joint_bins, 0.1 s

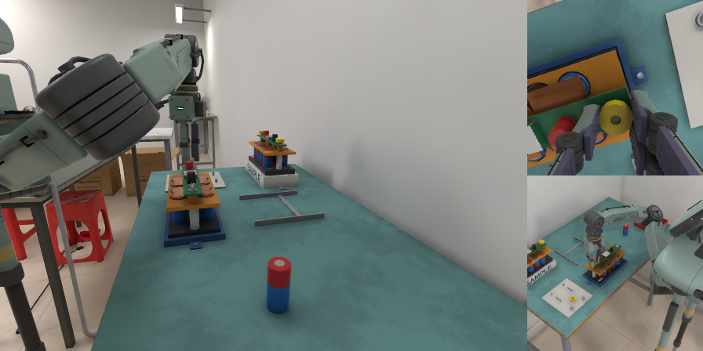R joints 50 108 -60 120 121 -105 97, 564 90 129, 0 0 -100, 32 95 0, 25. Torso joints 518. Camera 550 -599 284, 29 91 -29, 96 -29 2

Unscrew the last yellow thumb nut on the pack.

129 129 127 129 128 129 84 42 129
